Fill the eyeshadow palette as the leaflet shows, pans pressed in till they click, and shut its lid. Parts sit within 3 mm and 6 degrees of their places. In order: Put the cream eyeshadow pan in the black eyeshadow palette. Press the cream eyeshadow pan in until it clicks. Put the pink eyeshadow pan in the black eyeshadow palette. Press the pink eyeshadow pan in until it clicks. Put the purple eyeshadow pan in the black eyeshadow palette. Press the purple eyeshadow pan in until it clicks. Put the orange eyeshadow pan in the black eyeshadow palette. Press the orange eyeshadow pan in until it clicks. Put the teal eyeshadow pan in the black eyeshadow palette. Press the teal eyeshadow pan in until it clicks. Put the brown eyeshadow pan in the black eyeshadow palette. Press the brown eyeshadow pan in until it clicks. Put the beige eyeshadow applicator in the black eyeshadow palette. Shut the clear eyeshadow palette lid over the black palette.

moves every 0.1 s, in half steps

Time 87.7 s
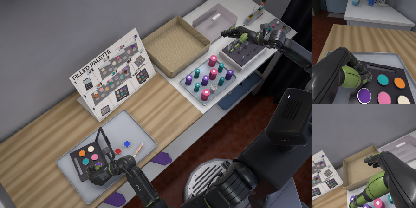C563 R588766473416551480481506598096t515488623i521606624m504606625r487607622l472604602e696774432 L427832334443571542560501580000t518460625i517451625m506456568r490460560l479460555e518807277

L500508500i502511496m500500497l500500498
L502492498t498487496
L510478488500506498500t498493497i501505498m500500501r500500501l500500501
L520468478500512500500t498504499i499492500m500500506r500500502
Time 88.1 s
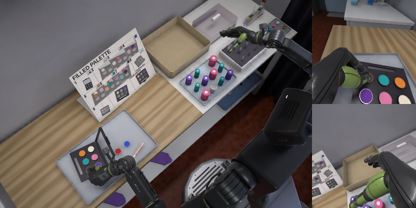C563 R587766474417552480481506598096t515488623i521606624m504606625r487607622l472604602e696774432 L428829333445572543562500578000t517461625i517450625m506457566r491460559l479460554e518807275

L534468474500522500500t498512499i498483501r500500506l500501505
L544472476500530500500t498512500i498486500m500500506e516466418
L550480482500532500500i499489500m500500502e520460416
L552486488502534500500m500500502r500500502l500500502e524458422
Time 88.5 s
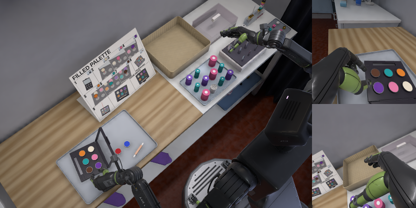C563 R587766473417552480481506598096t515488623i521606624m504606625r487607622l472604602e696774432 L439824329456572553577500564011t515472624i515435625m506457573r491460564l479461558e521800259

L552490494502536500500m500500502r499500502
L554494500500536500500
L556500506500536500500m500500501
L556504510500536500500
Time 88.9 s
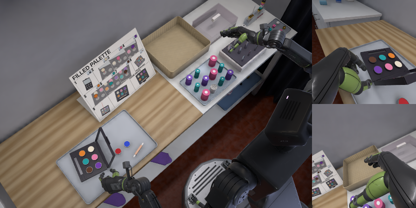C563 R587766473417552480481506598096t515488623i521606624m504606625r487607622l472604602e696774432 L451824330472572563591500541013t515473624i515434625m506457575r490460566l478461559e527792246

L554510516500536500500e516468466
L554512524500534500500e508468474
L552512530500534498500e500472482
L548510536500536498500e492472488
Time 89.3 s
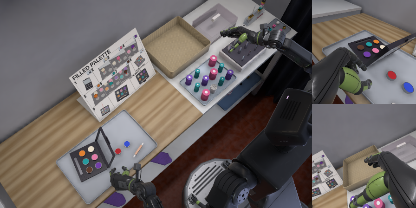C563 R587766473417552480481506598096t515488623i521606624m504606625r487607622l472604602e696774432 L463827335489572568599500516013t515473624i515434625m506457575r490460566l478461559e529786240

L544508538500536500500e482468494
L544504540500536500500e474462498
L540502540500534500500e466458502
L538498540500534500500
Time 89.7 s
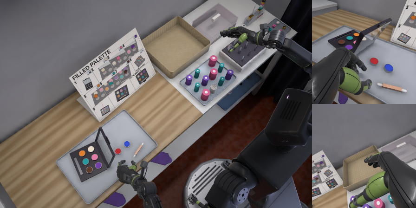C563 R587766473417552480481506598096t515488623i521606624m504606625r487607622l472604602e696774432 L473828344507572569599500489013t515473624i515434625m506457575r490460566l478461559e524779239

L536496538500536500500
L534492534502536500500
L530492532502534500500
L530494532500534500500
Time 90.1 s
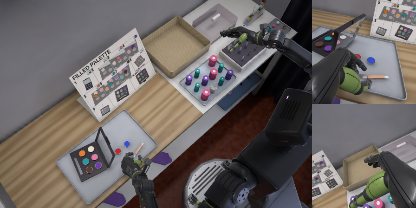C563 R587766473417552480481506598096t515488623i521606624m504606625r487607622l472604602e696774432 L482827352525572565593500463013t515473624i515434625m506457575r490460566l478461559e515767243

L522496526500528500500
L516498518500522500500
L510500514500518500500
L504504510500512500500
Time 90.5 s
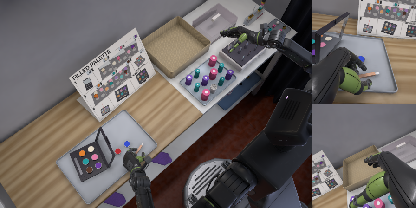C563 R587766473417552480481506598096t515488623i521606624m504606625r487607622l472604602e696774432 L485827356535572560586500449013t515473624i515434625m506457575r490460566l478461559e508760248

L502506508500508500500
hold
L500500500
hold
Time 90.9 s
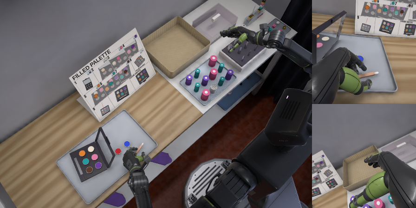C563 R587766473417552480481506598096t515488623i521606624m504606625r487607622l472604602e696774432 L485828356537572559584500446013t515473624i515434625m506457575r490460566l478461559e507761249

hold
L494504502
L488510506
L482516510
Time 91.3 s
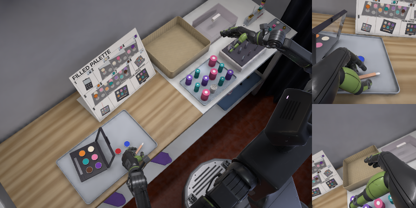C563 R587766473417552480481506598096t515488623i521606624m504606625r487607622l472604602e696774432 L484830357537572559584500446013t515473624i515434625m506457575r490460566l478461559e507763250

L482518512500502500500
L484520508
L490518504
L496510502
